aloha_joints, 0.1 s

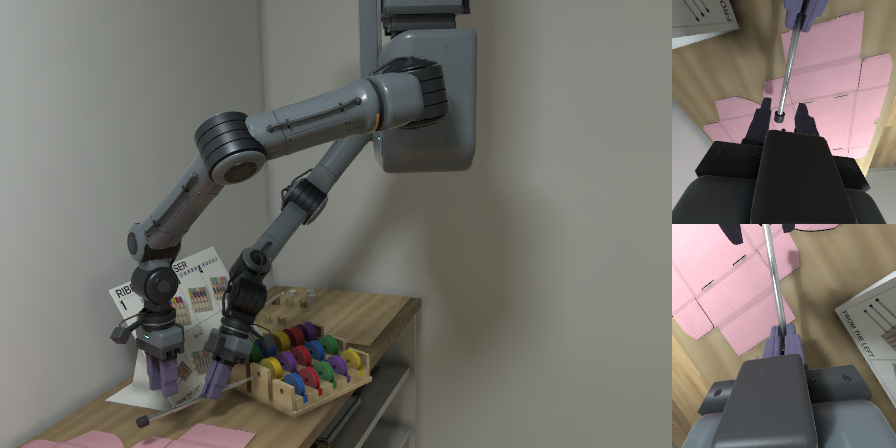R joints 39 3 -84 65 -24 -41 66, 450 142 70, 36 34 -87, 70 -72 0, 9. L joints 80 23 -125 69 -50 4 5, 529 218 122, 0 0 -100, -69 72 0, 36. Torso joints 761. Base. Camera 205 1434 677, -2 -98 -20, -100 2 -3
[1.390, 0.399, -2.185, 1.206, -0.874, 0.066, 0.079, 0.38, 0.677, 0.047, -1.468, 1.138, -0.413, -0.713, 1.152, 0.10, 0.761, 0.000, 0.000, 0.000]

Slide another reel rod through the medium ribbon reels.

[1.369, 0.389, -2.187, 1.178, -0.857, 0.065, 0.069, 0.38, 0.672, 0.059, -1.473, 1.154, -0.406, -0.717, 1.152, 0.00, 0.761, 0.000, 0.000, 0.000]
